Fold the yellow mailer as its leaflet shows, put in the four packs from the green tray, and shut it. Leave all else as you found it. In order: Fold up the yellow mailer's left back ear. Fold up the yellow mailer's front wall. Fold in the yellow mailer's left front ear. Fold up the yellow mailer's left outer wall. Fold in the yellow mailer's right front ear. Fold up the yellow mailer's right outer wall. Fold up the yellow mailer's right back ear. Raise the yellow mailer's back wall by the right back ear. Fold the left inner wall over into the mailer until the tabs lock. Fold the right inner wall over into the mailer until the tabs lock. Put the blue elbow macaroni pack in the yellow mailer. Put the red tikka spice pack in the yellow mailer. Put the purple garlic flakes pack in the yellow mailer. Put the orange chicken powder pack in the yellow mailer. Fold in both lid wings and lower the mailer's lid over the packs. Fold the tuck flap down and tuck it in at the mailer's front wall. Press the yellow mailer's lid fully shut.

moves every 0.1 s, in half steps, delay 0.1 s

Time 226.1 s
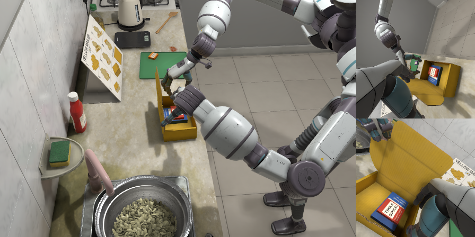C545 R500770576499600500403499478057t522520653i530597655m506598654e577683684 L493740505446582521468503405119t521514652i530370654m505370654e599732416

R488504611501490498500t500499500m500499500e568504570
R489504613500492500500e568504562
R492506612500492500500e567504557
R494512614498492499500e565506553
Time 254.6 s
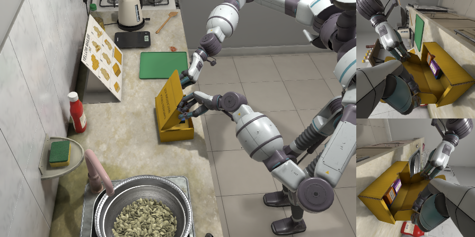C545 R498763571413548493506495400000t522550651i530568653m506570653e593708699 L505763521414547478527505404000t522454652i530436653m506434653e619758416

R522534504495500536500t501511497e545590514 L525530504494500534500t502486496
R524538505494500534500i500493497e546588510 L526534505494500534500i500509496m500503499
R524534505496502535500e546584505 L524530505494500534500t502485495i500510496
R525536507495502536500t502512495i500492497m500495498e544580501 L525532504494500534500
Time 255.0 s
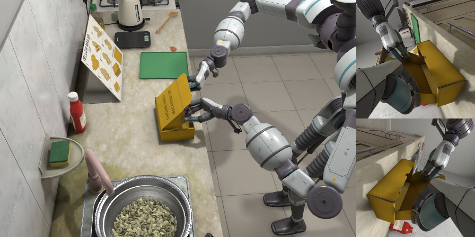C545 R502768572403525492507493401000t521550652i530568653m506571654e602725701 L510768522406524477526508404000t522455652i530437653m506435653e634771419

R519528505495500526500e533558500 L520524503495500526500
R510516500499500512500 L510514503
hold
Lt501490497i499506498m500501499
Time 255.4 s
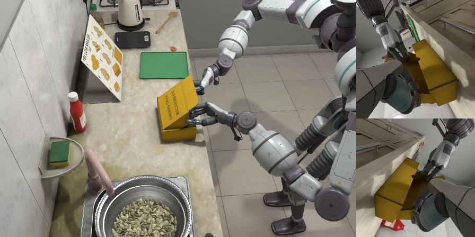C545 R505771572401513491508491401000t522550651i530567653m505570654e606732701 L512770522404513477525509403000t522455652i530437654m506434654e642778422

R499506502500500500500
hold
Rt501510497i499494498m501497499 Lt501488496i500507497m500502499
R500504500t500504499i500498499m500499499 Lt502485495i500509496m500504499
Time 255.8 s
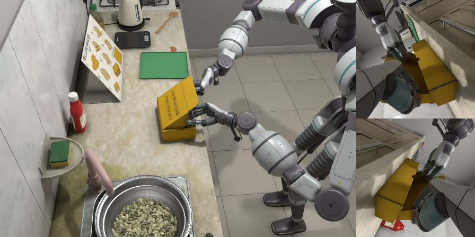C545 R505771572401513491508491401000t522549651i530567653m506570654e606732701 L512771522404513477525509404000t522455652i530437654m506434653e642779422

R502502501t500499500i501500500m499500500 Lt502484495i499510496
R503502500i501501500m500501500 Lt502483495
R504502501i500501500m500501500
R522500501t501500500i500502500m500501500
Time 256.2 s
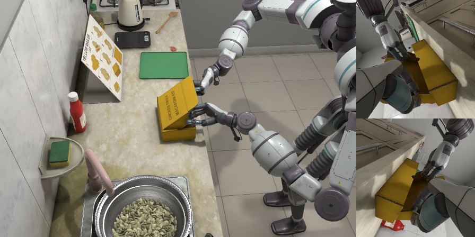C545 R506771572401513491508491401003t520546652i530568653m505571654e606733701 L512771522404513477525509404000t522454653i529437654m505434654e642779422

R540496503t501499499i500503500m500503500
R556490503497502498500i500502500
R562484502494506495500t501500499
R546480492487512490500e505492506
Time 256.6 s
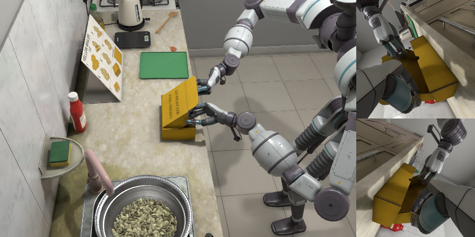C545 R517769573401515493506489401007t521545651i530571653m505574654e611731705 L512770522404513477525509403000t521455653i529437654m505434654e641778422

R523476487479516484500t500498501i500502501m500502500
R507474485477518480500t500496502i500504501 L498502499
R502476484476518479500t500496502
R499472484476520479500t500497501i500503501 Lt503481493i500512495m501505497
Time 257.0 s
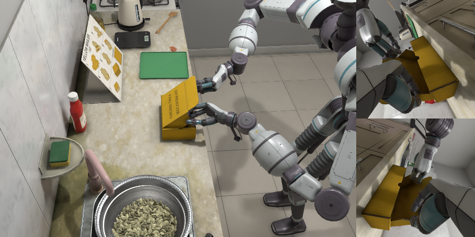C545 R520764570404528502490473404013t521542653i530574654m505576654e608732703 L512770522404513477525509403000t521455653i529437654m505434654e642778422

R499474484476520479500 Lt504478492i500514494m501506497
R499474484476518482500 Lt503479492i500513494
R499474484476518482500t500499500 Lt503482494i500511496m500505498
R498472486477520480500m501501501e464506475 Lt503480492i500512494
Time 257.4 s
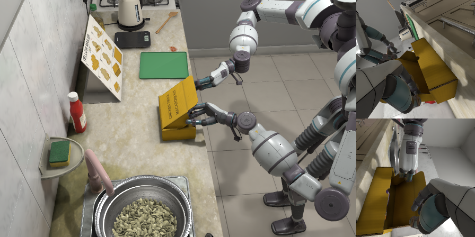C545 R520759568411544509472460413015t521541653i530576655m505576654e602734698 L512770522404513477525509403000t521454653i529437654m506434654e642778422

R499472484476520479500e462504474 Lt504477491i499514494m501507497
R498474483476520479500 Lt504476490i499515493m501507496
R497472485477520480500 Lt504477491
R498474486477518480500
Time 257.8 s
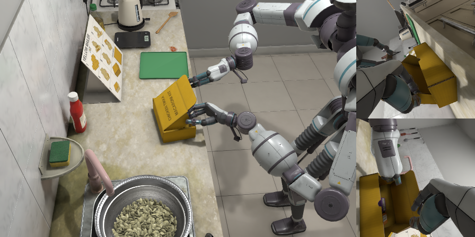C545 R521754564421560512452452427015t521540653i530576655m506576655e595736692 L512770522404513476525509404000t521454652i530437654m506434654e641779422

R498474486475518481500m499501500
R498474486475520481500
R497474488477520480500
R497474488477520480500e467502467 Lt504479492i499514494m500507497
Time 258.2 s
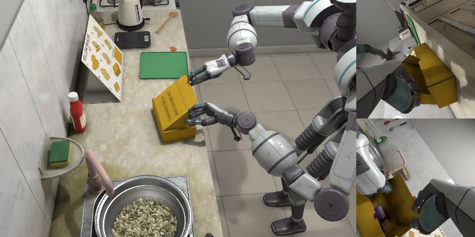C545 R521749561433574510435449444016t521540653i530576655m505577655e589738685 L512770522404513476525509404000t521454652i530437654m506434654e641779422

R497476488477520480500 Lt503485495i499511496m500505498
R498476486477518480500
R499476489476518479500 Li500511495
R499474489476520479500 Lt504482493i500512494m501506497
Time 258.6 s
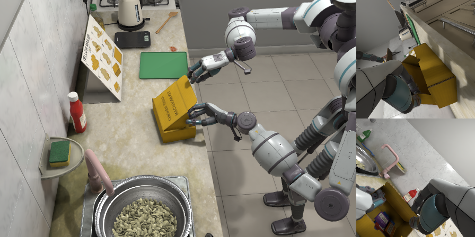C545 R521744559447585504420452463016t521540653i530576655m505577655e583739678 L512770522404513476525509404000t521454653i529437654m506434654e641779422

R497476488477520480500 Lt504483494i500511495
R497484488477518480500 Lt503484495m500505498
R496494489479518481500i499498500m500498500e483508472 Lt503483494
R495516494487512487500t500504501i499495500m500494500e495512486 Lt504481493i499513494m500506497
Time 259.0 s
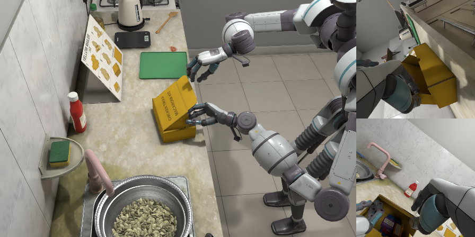C545 R521741556461592496409461483016t521540653i530575655m505576655e579742671 L512770522404513476525509404000t522454653i530437654m506434654e641778422

R494534498495506496500i500495500e507518498 Lt504478491i498515493m501507496
R494536501t500504500i500494500m500494500 Lt504484494i498511495m501505497
R496522499500500500500t500506500i500494500m500494500 Lt503486495i500509496m500504498
R496512499t500506500i500495500m500494500 L502498501t501495499i501504499m500501500
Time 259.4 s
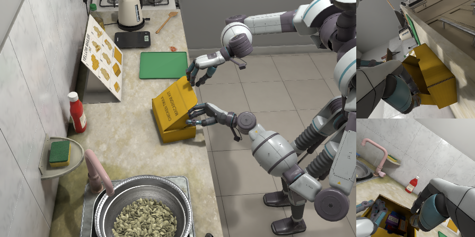C545 R520747555463593494408463486003t521545654i530567655m505569655e580745671 L512770522404513476525509403000t521454652i529437654m506434654e641779422

Rt500505500 Lt501500500i501500500m499500500
Rt500503499m500498499 L504500501i501500500m500499500
Rt501510497i500494498m501496498 L504500501t501500500i501499500
Rt501514495i500492497m501495498 Lt500500499m500499500
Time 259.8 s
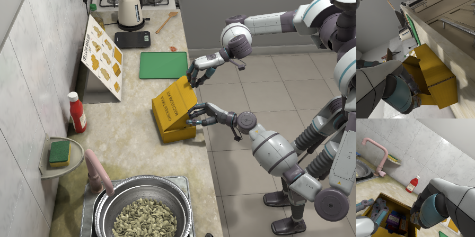C545 R520748555463593494408463486000t521549653i530564655m506564654e580745671 L513770522404513476525509404002t522456653i531436654m506432654e642779422

Rt501507498i500496499m500498500 Lt500502500i500497500m500497500
Rt501503499i500498499m500501500 Lt500507500i500491500m500492500
Rt500502499m500501500 Lt500512500i500486500m500489500
Rt500502499i500498499 Lt500513500i499485500m500488500
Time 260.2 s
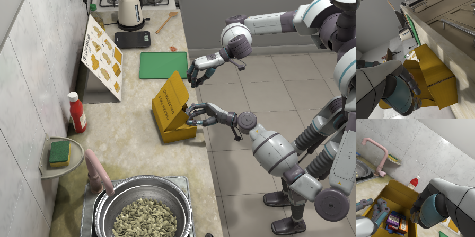C545 R520748555463593494408463486000t521550653i530565655m506563654e580745671 L513770522404513476525509404017t521463653i531427654m506425654e642779422

L504498501t500511500i499486500m500488500
L519498505t500510500i500488500m500489500
L535496504t500510500i500489500m500489500
L550490498500498497500t500511500i500489500m500489500
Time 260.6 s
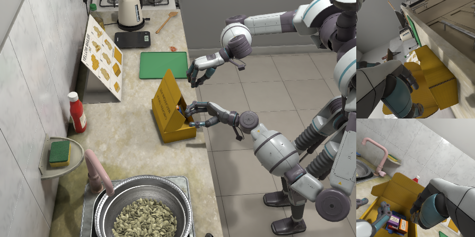C545 R520748555463593494408463486000t521550653i531565655m506563654e580745671 L517770523404513477525509403047t521477653i530410654m505410654e644779422

L553484487500494493500t500511500i500489500m500489500
L531476456501490483500t500511500i500489500m500489500
L505472428501486473500t500511500i500489500m500490500
L489472419500484470500t500511500i500489500m500490500
